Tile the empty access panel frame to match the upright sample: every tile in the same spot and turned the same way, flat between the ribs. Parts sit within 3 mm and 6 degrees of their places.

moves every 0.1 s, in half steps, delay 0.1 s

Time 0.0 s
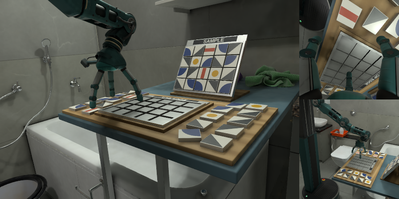C514 R469537416500600500568500573148t500416653i573542653m427542653e445455379

hold
R524492504505496497500t500506500i495497500m505497500
R560480509513488492500t500512500i490494500m510494500
R589472506518480489500t500511500i490494500m510494500
R601472495520476490500t500509500i491495500m509495500
R604478479516472488500t500506500i491495500m509495500
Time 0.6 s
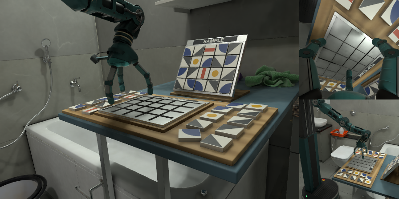C514 R485532417505599512558487580125t500429653i561535653m439535653e451451377

R602484466513470487500t500505500i491495500m509495500
R598490452511468487500t500505500i491495500m509495500
R591494441506466487500t500507500i491495500m509495500
R582500430501466490500t500508500i490494500m510494500
R574504421497466491500t500508500i490494500m510494500
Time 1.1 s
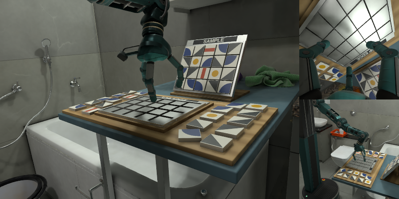C514 R510530403510597522530476592097t500439653i547527653m453527653e460451367

R564508412494466494500t500508500i490494500m510494500
R556510407491464495500t500508500i490494500m510494500
R548510404489466496500t500508500i489494500m511494500
R540512402485468499500t500510500i495497500m505497500
R535512400483468501500t500512500i495497500m505497500
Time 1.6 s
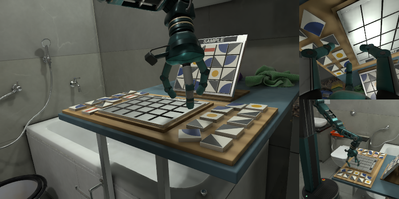C514 R525532378506598517499483599065t500452653i533519653m467519653e465455356

R531510397481468500500t500512500
R521512395480472504500t500503499i493496498m507496498
R510516398481474506500t500510496i484491494m516491494
R504516411483478507500t500504499i497498499m503498499
R500512429486482506500t500502501i505503502m495503502
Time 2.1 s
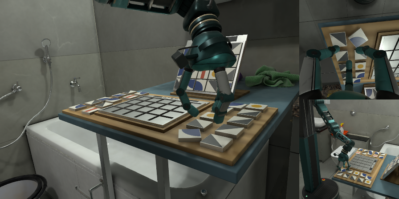C514 R529536351499600501474498596038t500467651i521512649m479512650e466460345

R500504456491488503500
R499502483
R499502497498500499500
hold
hold
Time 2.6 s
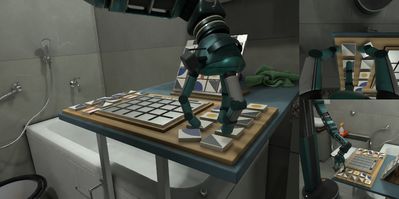C514 R529537345497600497469502595052t500465653i529517653m471517653e465462343

hold
R498500499 B502500499
R495500496 B503500499
R492500493 B505500498
R490500492 B507500497
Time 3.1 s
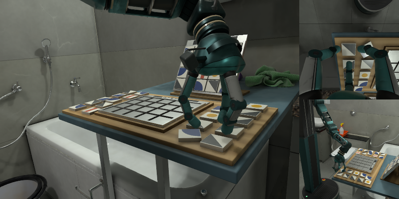C514 R529537345497600497469502595052t500465653i529517653m471517653e464464343

R488500492 B509500496
R486500491500498500500 B509500496
R484502491 B511500495
R480500489 B512500495
R478500489500498500500 B513500494
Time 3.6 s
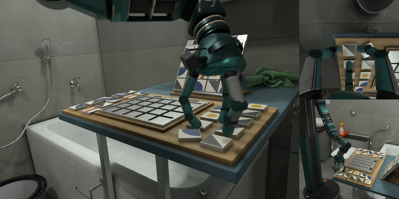C514 R529537344497600497470502595052t500465653i529517653m471517653e463470343

R478500489 B514500494
R477500488499498502500 B515500494
R477502488 B516500494
R475502488500498500500 B517500493
R475500488 B517500493
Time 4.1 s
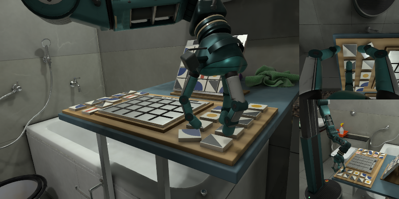C514 R529537344497600497470502595052t500465653i529517653m471517653e462476345

R473500487500496500500 B517500493
R472500489 B517500493
R472500489 B517500493
R474500489500498500500 B516500493
R476500490 B516500493
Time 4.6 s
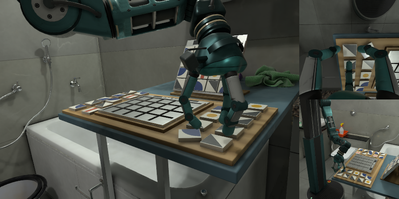C514 R529537344497600497470502595052t500465653i529517653m471517653e461482347

R476500490500496500500 B515500494
R478500491 B515500494
R477500493499498502500 B514500494
R481500494499498502500 B512500495
R483502494 B511500496
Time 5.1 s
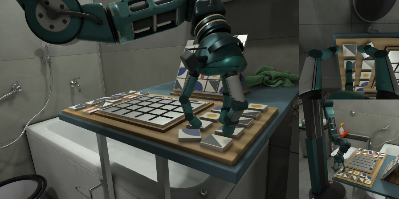C514 R529537344497600497470502595052t500465653i529517653m471517653e461485349

R483500494500498500500 B510500496
R485500495 B509500496
R489500496500498500500 B507500497
R492498499 B505500498
R494500500500498500500 B503500499
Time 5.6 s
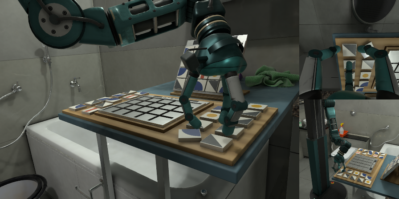C514 R529537344497600497470502595052t500465653i529517653m471517653e461486351

R496500501 B502500499
R497500501
R499498504
hold
hold
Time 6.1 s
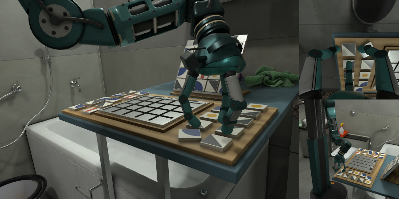C514 R529537345497600497469502595052t500465653i529517653m471517653e461486351

hold
R500522500
R500540500
R500540500
R502526501t500503500i497498500m503498500
R500514500t500505500i495497500m505497500
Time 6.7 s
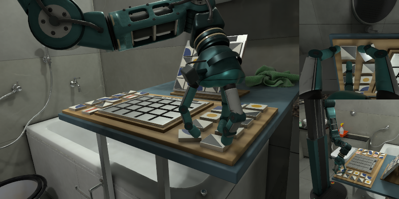C514 R529544345497600497469502595052t500465653i529517653m471517653e461486351

R500506500t500505500
R498504499t500505500i495497500m500500499
R498504499500498500500t500506500i495497500
Rt500506500i498499500
Rt500502499i496498499m502499500
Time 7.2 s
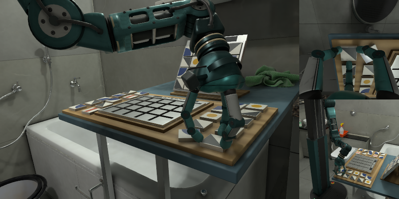C514 R529544345497600497469502595045t500471653i526515654m472516652e461487351

Rt500506498i492495497m506496499
R498504499t500507497i490494496m508496498
R498502499
hold
R500500500
R500488500
R499472504
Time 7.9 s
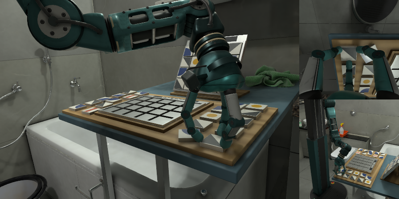C514 R529543345497600497468502595042t500470653i526515653m475515652e460487351

R493460521500490500500
R486458544500478500500
R478470560500470500500
R475484570500464500500
R477496572500462500500
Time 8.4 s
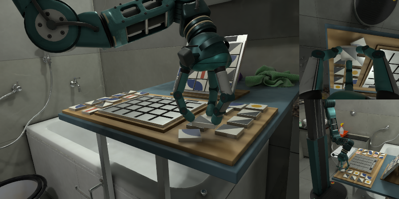C514 R525535357498600496450502586042t500470653i526515653m475515652e456488354

R477500572500462500500
R477500572502464501500
R477500572502464501500
R477500572502462501500
R477500572502462501500
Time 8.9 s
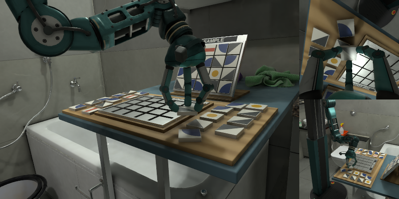C514 R519535376499600496423502564042t500470653i526515653m475515652e450489357

R477500572503464499500
R477500572502464501500
R477500572502464501500
R477500572502464501500
R477500572502464501500
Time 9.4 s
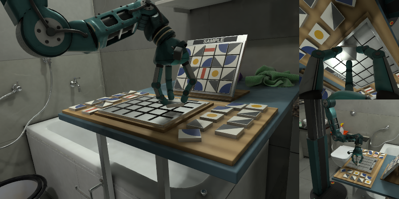C514 R513535396500600497406502535042t500470653i526515653m475515652e447489361

R477498572502462501500
R478498573502462501500
R477500572502464501500
R477500572502464501500
R477500572502462501500
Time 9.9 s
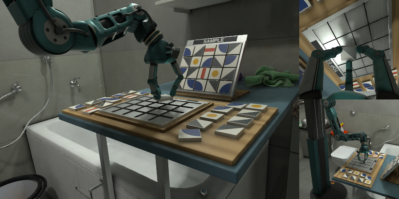C514 R507535415501600497400501501042t500470653i526515653m475515652e447488366

R477500572502462501500
R477500570502464501500
R480502563503468499500
R483504551502474501500
R491502529500486500500
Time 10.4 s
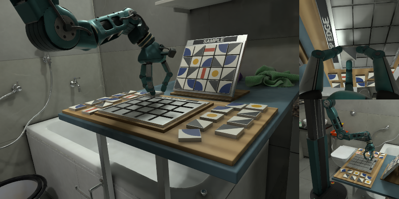C514 R501536432502600498404501471042t500470653i526515653m475515652e448486373

R497500510
R500500500
R500500500502500501500
hold
hold
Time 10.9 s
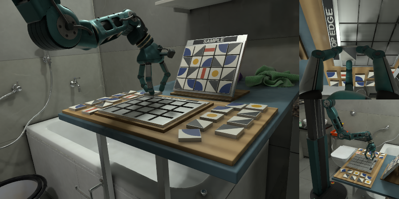C514 R501536434501600499405501469042t500470653i526515653m475515652e448486374

R501508498
R503516497
R503520497
R501518498
R498514499
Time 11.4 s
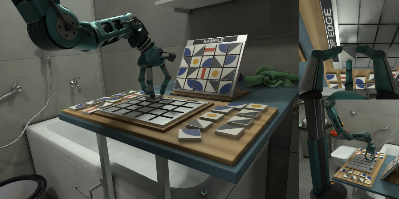C514 R501540433502600499405501469042t500470653i526515653m475515652e448486373

R497510501
R499506502
R500502500
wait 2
Rt500506498i492495497m504498499
Rt500502499i497498498m501500500
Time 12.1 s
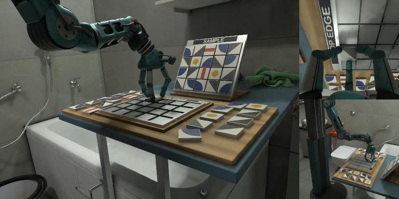C514 R501541434502600499405501469042t500470653i526515653m475515652e448486373

Rt500497500i503501499m497502501
Rt500495499i505503499m495503500
Rt500495500m495503501
hold
Rt500499500
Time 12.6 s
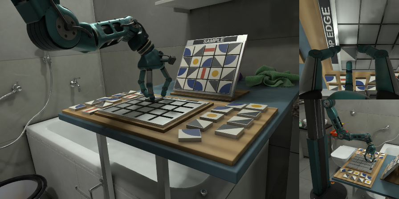C514 R501541433502600499405501469053t500465653i530518652m470518653e448486373

hold
R500498500
R500494500
R489486503500504500500
R470476507500508500500
R445478514502514501500
R422486521502520501500
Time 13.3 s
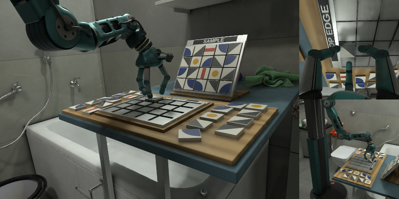C514 R497537435502600499404501473054t500465652i531518652m470518653e445486373

R406496524502522501500
R403498525502524501500
R404500524502524501500
R405500526502524501500
R405502526502524501500
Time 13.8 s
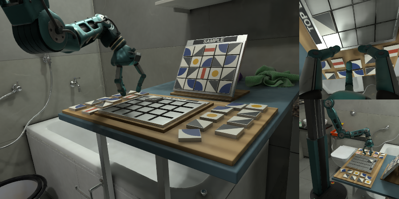C514 R472536441502600501400502494054t500465652i531518652m470518653e437487376

R403500525502524501500
R403502525502522501500
R405502526502522501500
R420506520502520501500
R440512516502516501500
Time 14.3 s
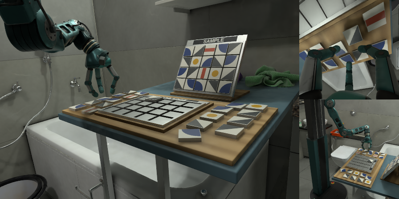C514 R447537448503600503401503515054t500465652i531518652m470518653e428484383

R463514509499510502500
hold
R498502499
hold
hold
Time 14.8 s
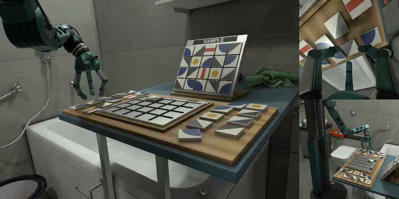C514 R440539449503600503402503521054t500465652i531518652m470518653e427482385

R500512500
R500526500
R500528500500498500500
R500522500t500503500i498499500m503498500
R500514500t500505500i496498500m505497500
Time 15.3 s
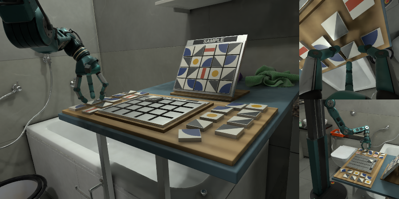C514 R440543449503600503402502520053t500465652i531518652m470518653e427482385

R500506500t500505500
R500502500t500505500i501500500m501500499
Rt500505500m500500499
R500504500t500506500
Rt500506500
Rt500507499
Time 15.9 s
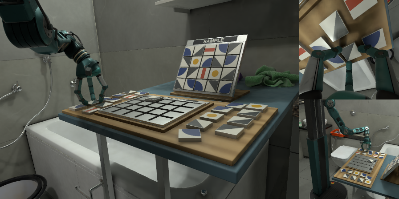C514 R441544449503600503402503520048t500472654i530518652m471517652e427482386

R498502499t500508499
R497500501
Rt500504499
R497500501t500504498i496497499m504497499
R498488499t500506497i492496498m508496498
R503474497
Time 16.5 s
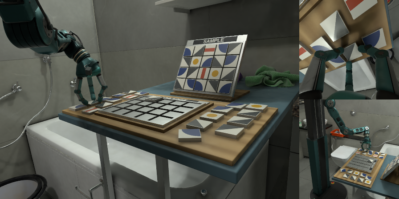C514 R440544449503600503402503520044t500476653i529517652m471517652e427482385

R524460491t500505498i494497498
R550456483t500503499i497498499m504498499
R576470472499500502500t500498502i502501502m498501502
R593486467t500500502i500500502m501500502
R600496463t500501502
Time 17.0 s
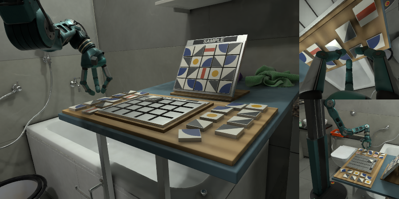C514 R452535445502600503402501520031t500481651i524514651m478513652e432485380

R600500465498500499500t500504501i497498501m503498501
R598502464t500504500i496498500m504498500
R593502467t500505500i496498500m505497500
R576502472500500500500t500505500i496497500m505497500
R557504481t500505500i496498500m505497500
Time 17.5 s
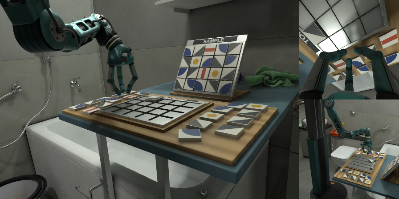C514 R478535436501600502402501520021t500487653i520511652m483510653e440486376

R530504491t500505500i496498500m505497500
R509502497t500505500i496497500m505497500
Rt500505500i496498500m505497500
Ri496497500m505497500
Rt500493500m499500500
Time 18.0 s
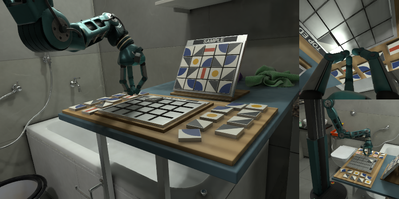C514 R483536434501600502402501520006t500494653i514508653m490506653e442486375

R500498500t500487500i503502500m494504499
R495496503498498499500t500482500i509505500m488507499
R469498511498488499500t500482500i513508500m485509500
R439500520497478501500t500483499i515508500m485509500
R416500525497470501500
